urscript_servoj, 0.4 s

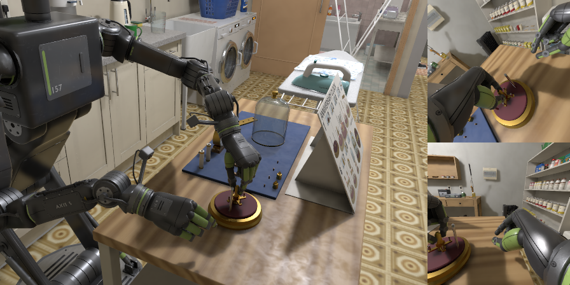R joints 13 13 -15 105 4 -38 51, 589 -129 76, 58 50 -64, 82 -36 46, 0, tips 15 37 124, 16 57 126, 6 44 75, -10 40 66, -21 39 59. L joints 68 26 -74 85 49 -55 39, 598 24 76, 7 -14 -99, -90 41 -12, 0, tips 15 -37 124, 16 -58 125, 7 -45 63, -10 -43 56, -22 -41 51. Torso joints 436. Base. Camera 814 -677 596, -34 81 -47, 91 41 6
servoj([0.2207, 0.2268, -0.2581, 1.8390, 0.0760, -0.6684, 0.8930]) # right
rq_move(255) # right
set_thumb([0.015, 0.037, 0.124]) # right
set_index([0.016, 0.057, 0.126]) # right
set_middle([0.006, 0.044, 0.075]) # right
set_ring([-0.010, 0.040, 0.066]) # right
set_little([-0.021, 0.039, 0.059]) # right
servoj([1.1884, 0.4489, -1.2835, 1.4872, 0.8520, -0.9589, 0.6775]) # left
rq_move(255) # left
set_thumb([0.015, -0.037, 0.124]) # left
set_index([0.016, -0.058, 0.125]) # left
set_middle([0.007, -0.045, 0.063]) # left
set_ring([-0.010, -0.043, 0.056]) # left
set_little([-0.022, -0.041, 0.051]) # left
set_torso([0.436])
set_base([0.000, 0.000, 0.0000])

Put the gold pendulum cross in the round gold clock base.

rq_move(254) # right
set_ring([-0.010, 0.041, 0.066]) # right
servoj([1.1942, 0.4252, -1.3131, 1.4982, 0.7614, -1.0063, 0.7146]) # left
set_thumb([0.016, -0.050, 0.120]) # left
set_index([0.018, -0.044, 0.120]) # left
set_little([-0.021, -0.041, 0.051]) # left
